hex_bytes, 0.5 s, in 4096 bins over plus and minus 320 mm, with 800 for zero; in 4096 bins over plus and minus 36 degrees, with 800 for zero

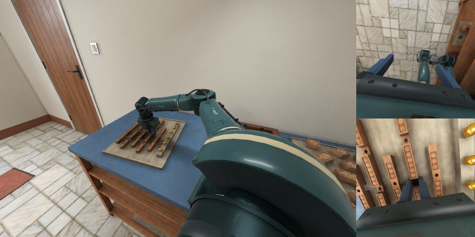R -154 444 597, 7 97 22, 95 0 -31, 18. L -379 322 -179, -1 100 0, 54 1 84, 110. Base. Head -57 30. Camera 470, 0 50 87, 100 0 0

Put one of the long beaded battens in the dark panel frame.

85E84A6D27E8801870EBE800800800800800800000800800800800800
